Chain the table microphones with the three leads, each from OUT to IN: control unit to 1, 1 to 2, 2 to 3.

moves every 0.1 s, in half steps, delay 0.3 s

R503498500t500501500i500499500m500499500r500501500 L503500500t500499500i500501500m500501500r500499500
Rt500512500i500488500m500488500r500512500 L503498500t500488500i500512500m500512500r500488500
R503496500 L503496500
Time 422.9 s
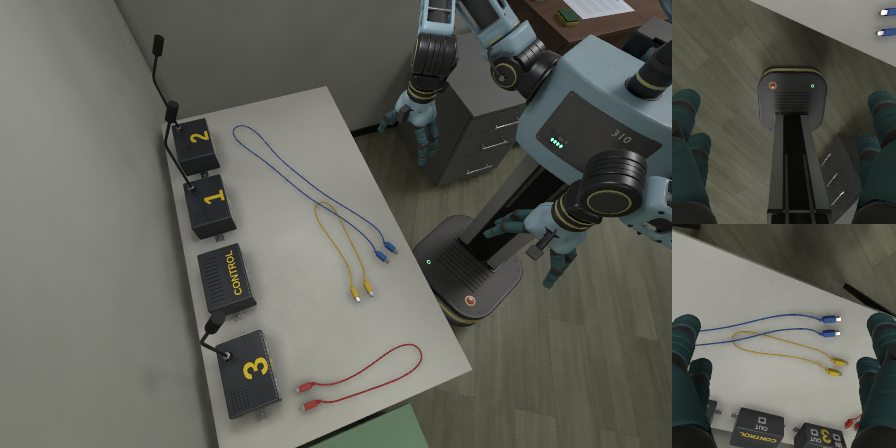C562 R550651387500600500566500425112t519434631i519566631m481566631r481434631e569591461 L596643312500600500434500575112t519566631i519434631m481434631r481566631e666601282

R503494500t500511499i500489499m500489499r500511499 L503494500t500489500i500511500m500511500r500489500
R503492500t500511499i500490499m500490499r500510499 L503492500t500489500i500511500m500511500r500489500
Rt500512500i500489500m500489500r500511500 Lt500489500i500511500m500511500r500489500
Rt500513500i500488500m500488500r500512500 Lt500489500i500511500m500511500r500489500
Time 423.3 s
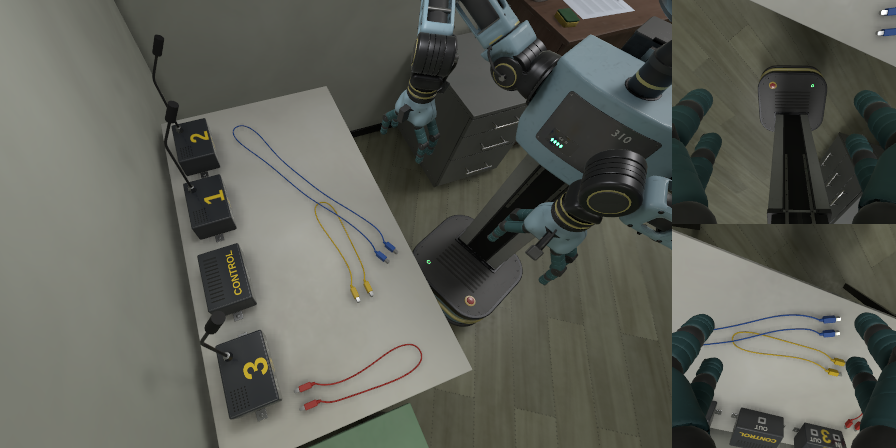C562 R550651387500600500566500425092t519446631i519554631m481554631r481446631e569591461 L596643312500600500434500575093t519554631i519445631m481445631r481555631e666601282

Rt500513500i500488500m500488500r500512500 Lt500489500i500511500m500511500r500489500
Rt500512500i500488500m500488500r500512500 Lt500489500i500511500m500511500r500489500
Rt500512500i500488500m500488500r500512500 Lt500489500i500511500m500511500r500489500
Rt500511500i500488500m500488500r500512500 Lt500488500i500511500m500511500r500488500
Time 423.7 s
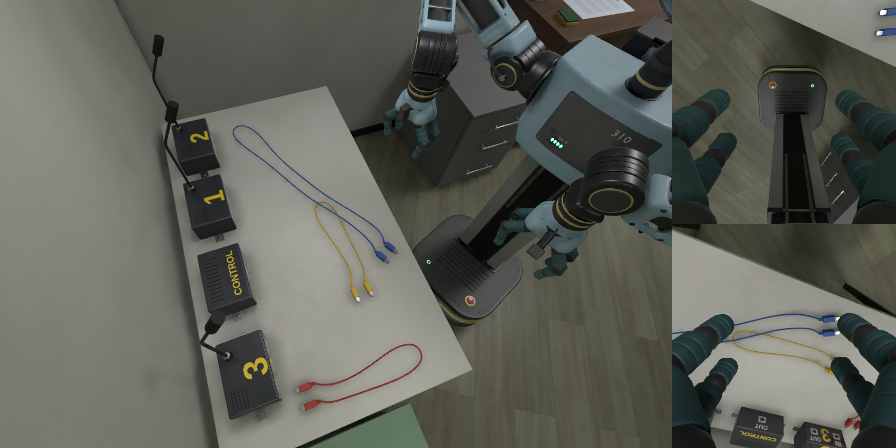C562 R550650387500600500566500425063t519462631i519541631m481541631r481459631e570591461 L596642312500600500434500575066t519540631i519458632m481458632r481542631e666601282

Rt500505500i500489500m500489500r500511500 Lt500495500i500512500m500512500r500488500
Rt500504500i500495500m500495500r500505500 Lt500494499i500505499m500505499r500495499
R506498501t500501500 L506498501i500506499m500506499r500494499
R506496501t500509498i500488497m500488497r500512497 L507498499t500494499i500508498m500508498r500492498
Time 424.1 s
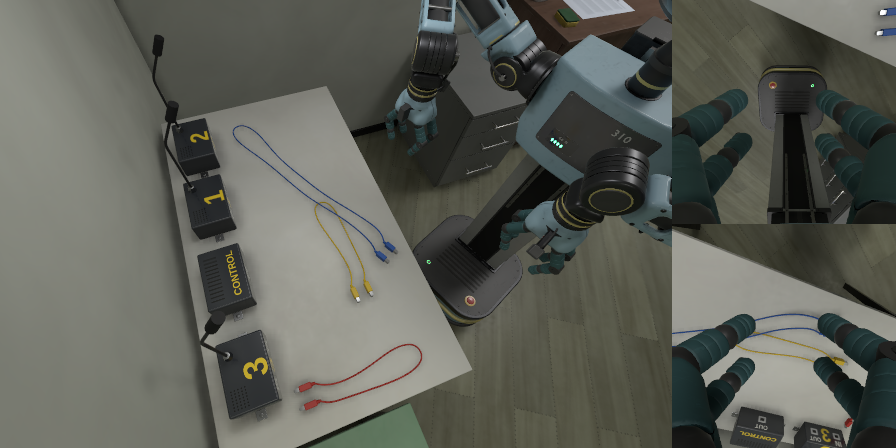C562 R550650387500600500566500425037t519475631i519528631m481528631r481472631e570591461 L596642312500600500434500575041t519527632i519470632m481470632r481529632e666601282

Rt500501499i500497499m500497499r500503499 Lt500485495i500523492m500523492r500477492
Rt500508498i500487497m500487497r500513497 Lt500494499i500509498m500509498r500491498
Rt500496501i500503501m500503501r500497501 Lt500504502i500495502m500495502r500505502
Lt500509503
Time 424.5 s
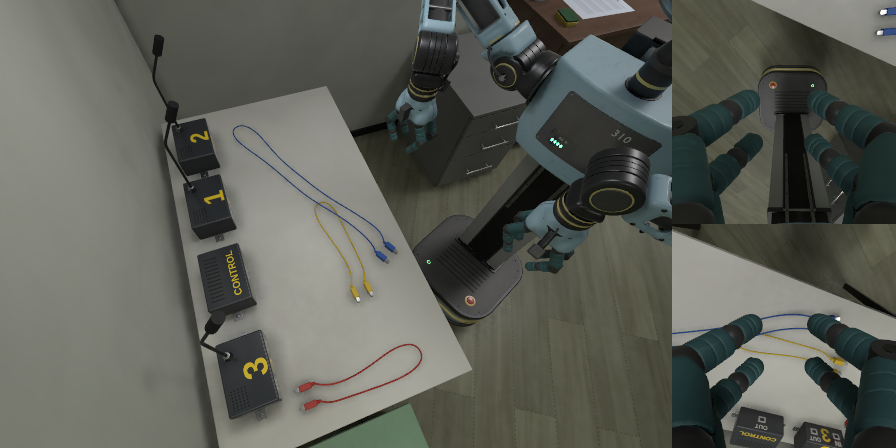C562 R550650387500600500566500425024t519480630i519520630m481520630r481480630e570591461 L597642312500600500434500575021t519519630i519482629m481482629r481518629e666601282

hold
L503500500
L502504506504500502500
L498512520512502503500r500501500
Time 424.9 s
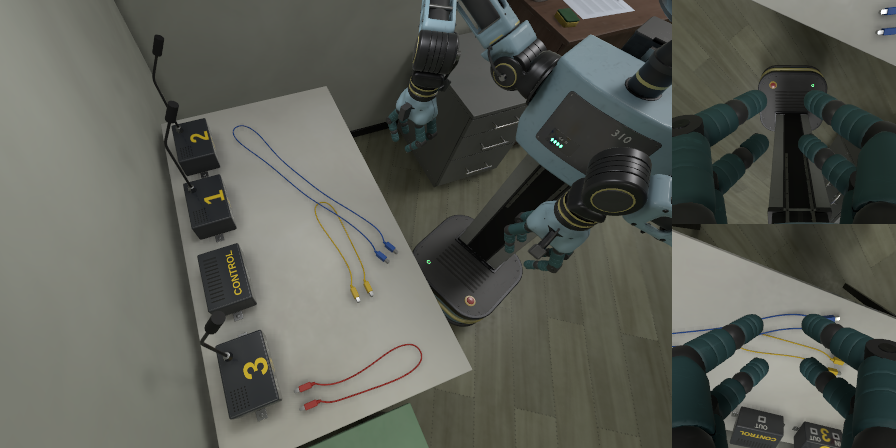C562 R550650387500600500566500425029t519477631i519522631m481522631r481478631e570591461 L597642312500600500434500575029t519523631i519478631m481478631r481522631e666601282

Ri500501500m500501500r500499500 L493522539527502504500e499518493
L487530561542502508500e500528487
L482536583560500511500e504540482
L478532604575494514500e505552478
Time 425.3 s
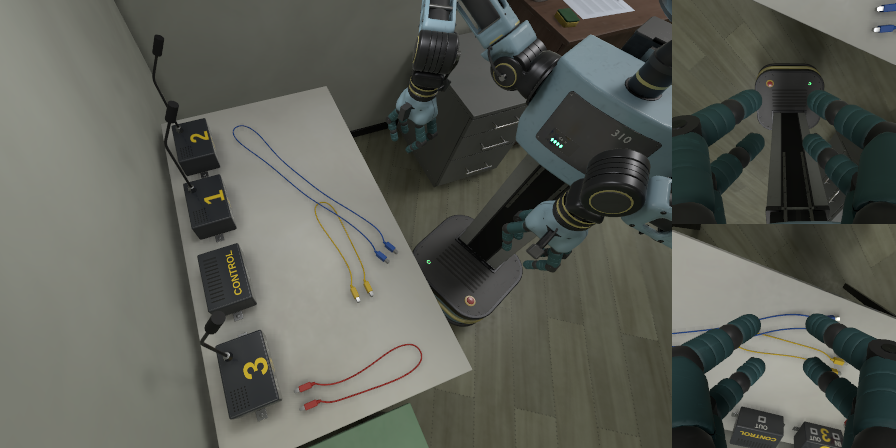C562 R550650387500600500566500425030t519476631i519523631m481523631r481477631e570591461 L596644315499600506434495575030t519524631i519477631m481477631r481523631e666602281

L473520621589486516500e509564475
L466500631602474516500e511568476
L458474628612462513500e519572475
L448448615619448508500e524572476
